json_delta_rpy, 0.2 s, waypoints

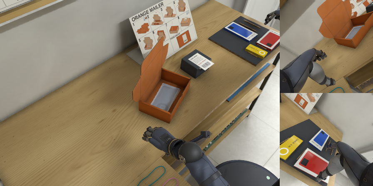R 216 -721 971, 0 1 -100, 96 -29 0, 96, tips 15 -12 123, 24 104 125, 6 107 125, -10 40 66, -21 39 59. L 507 265 965, 22 -11 -97, -88 41 -25, 84, tips 15 3 124, 21 -96 125, 4 -96 125, -13 -97 122, -28 -96 107. Base. Camera 347 742 1855, 29 -58 -76, -89 -45 0

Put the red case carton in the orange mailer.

{"right": {"position": {"x": -4.9, "y": -8.1, "z": 0.4}, "rotation": {"roll": -0.6, "pitch": -0.5, "yaw": -0.3}, "thumb": {"thumb_x": -0.6, "thumb_y": -0.3, "thumb_z": 0.2}, "index": {"index_x": 0.0, "index_y": 1.3, "index_z": -0.1}, "middle": {"middle_x": 0.0, "middle_y": 0.1, "middle_z": 0.0}, "ring": {"ring_x": 0.0, "ring_y": 0.1, "ring_z": -0.2}, "little": {"little_x": 0.0, "little_y": 0.1, "little_z": -0.2}}, "left": {"position": {"x": 0.2, "y": 0.1, "z": -0.3}, "grip": 0.88, "thumb": {"thumb_x": -0.2, "thumb_y": 0.0, "thumb_z": 0.0}, "index": {"index_x": 0.2, "index_y": 0.6, "index_z": 0.5}, "middle": {"middle_x": 0.0, "middle_y": 0.7, "middle_z": 0.0}, "ring": {"ring_x": 0.0, "ring_y": -0.1, "ring_z": 0.0}, "little": {"little_x": -0.4, "little_y": -1.7, "little_z": -1.0}}, "base": {"forward": 0.1, "left": 0.0, "turn_left": 0.0}}
